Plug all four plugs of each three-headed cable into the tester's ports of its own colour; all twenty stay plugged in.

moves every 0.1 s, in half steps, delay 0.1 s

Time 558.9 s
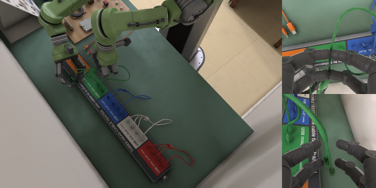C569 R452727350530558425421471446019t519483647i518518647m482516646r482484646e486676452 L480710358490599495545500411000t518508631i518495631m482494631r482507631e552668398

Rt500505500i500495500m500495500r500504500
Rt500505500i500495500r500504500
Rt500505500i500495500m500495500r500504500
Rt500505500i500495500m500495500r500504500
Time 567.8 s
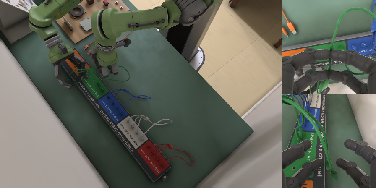C569 R452725351548553430424485437053t519464647i518533647m482520647r482480647e477670446 L480710358490599496545501411000t518508631i518495631m482494631r482507631e551669398

L503496502500500500500
hold
hold
L503500500
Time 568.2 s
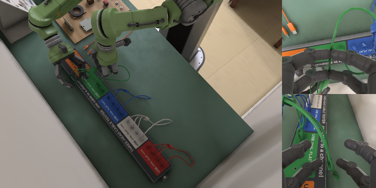C569 R453725351548553430424485437053t519464647i518533647m482520647r482480647e477670446 L480710358490599496545500411000t518508631i518495631m482494631r482507631e551668398

hold
hold
Rt500503500i500496500m500496500r500503500
Rt500515500i500485500m500488500r500512500
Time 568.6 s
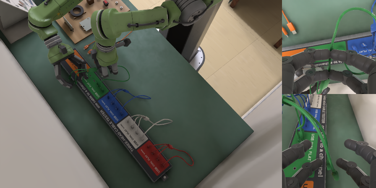C569 R453725351548553430424485437053t519464647i518533647m482520647r482480647e477670446 L480710358490599496545501411000t518508631i518495631m482494631r482507631e551668398

hold
hold
hold
Rm500495498r500505498
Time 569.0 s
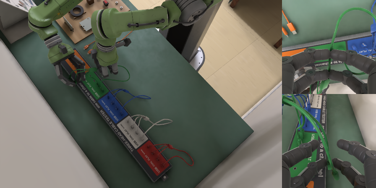C569 R453725351548553430424485437025t519479647i518519647m482511648r482489648e477670446 L480710358490599496545501411000t518508631i518495631m482494631r482507631e551668398

Rm500493497r500507497
Rm500491496r500509496
Rm500489496r500511496
Rm500488495r500512495
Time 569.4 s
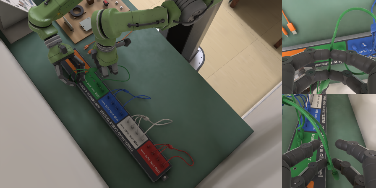C569 R453725351548553430424485437023t519479647i518518647m482510647r482490647e477670446 L480710358490599496545501411000t518508631i518495631m482494631r482507631e551668398

Rm500486495r500514494
hold
Rt500503500i500497500m500499500r500501500
Rt500505500i500495500
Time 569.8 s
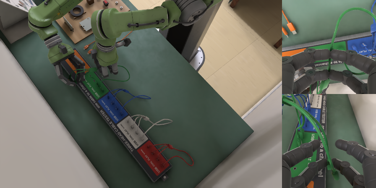C569 R453725351548553430424485437023t519479647i518518647m482509647r482490647e477670446 L480710358490599496545501411000t518508631i518495631m482494631r482507631e551668398

Rt500505500i500495500m500499499r500502499
Rt500505500i500495500
Rt500505500i500495500
Rt500505500i500495500
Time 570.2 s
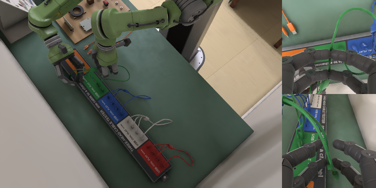C569 R453725351548553430424485437012t519485647i518513647m482511647r482489647e477670446 L480710358490599496545501411000t518508631i518495631m482494631r482507631e551668398

Rt500505500i500495500r500502499
Rt500505500i500495500
Rt500505500i500495500
Rt500505500
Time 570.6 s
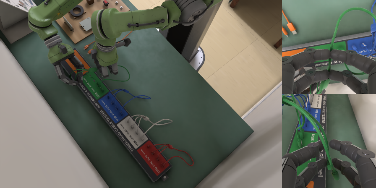C569 R453725351548553430424485437000t519492647i518507647m482511647r482489647e477670446 L480710358490599496545501411000t518508631i518495631m482494631r482507631e551668398

Rt499509496i500486493m500484493r500516493
Rt499517490i500474484m500472484r500528484
Rt500509494i500484491m500482491r500518491
Rt500502498i500495497m500493497r500508497
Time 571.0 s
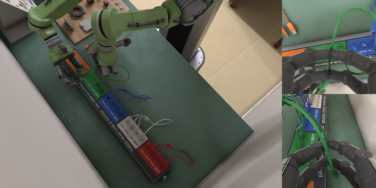C569 R453725351548553430424485437000t518495646i518505646m482509646r482491646e477670446 L480710358490599496545501411000t518508631i518495631m482494631r482507631e551668398

R503498502500498500500t500500499i500498498m500495498r500506498 L503498500500502500500
R514498505499498494500t500500499r500506498 L509498494500514500500
R524496508501500488500i500498499 L517496487499528502500
R535498510501500486500 L523496482499536502500
